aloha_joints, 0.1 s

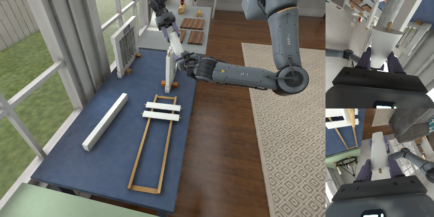R joints 87 11 -101 78 -37 49 68, 424 157 369, -53 70 -49, -85 -45 28, 47. L joints -26 42 12 118 -52 24 45, 371 208 291, 41 -89 -17, 85 45 -29, 47. Torso joints 528. Base. Camera 286 1113 767, 14 -71 -68, -98 -20 0
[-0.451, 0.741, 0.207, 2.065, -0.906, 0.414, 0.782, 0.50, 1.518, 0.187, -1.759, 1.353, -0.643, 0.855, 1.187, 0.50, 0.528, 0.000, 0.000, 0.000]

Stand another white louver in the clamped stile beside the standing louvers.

[-0.451, 0.742, 0.208, 2.066, -0.906, 0.413, 0.783, 0.70, 1.519, 0.186, -1.759, 1.353, -0.644, 0.855, 1.187, 0.39, 0.528, 0.000, 0.000, 0.000]
